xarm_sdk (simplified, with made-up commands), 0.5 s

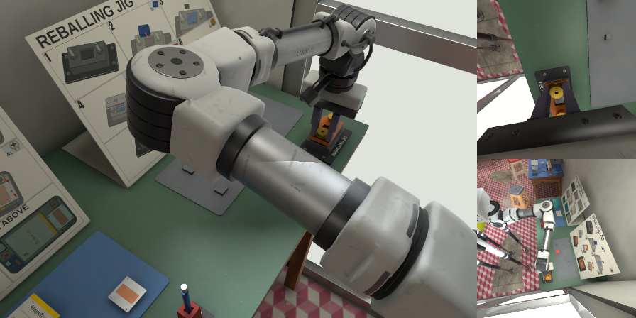R 498 -388 48, 0 0 -100, 100 -3 0, 23. Base. Camera 397 197 546, 31 -62 -72, -88 -48 3
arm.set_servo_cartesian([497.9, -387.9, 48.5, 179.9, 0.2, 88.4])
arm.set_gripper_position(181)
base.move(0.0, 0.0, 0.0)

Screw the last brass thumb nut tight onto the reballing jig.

arm.set_servo_cartesian([498.0, -387.9, 48.4, 179.9, 0.2, 56.3])
arm.set_gripper_position(297)
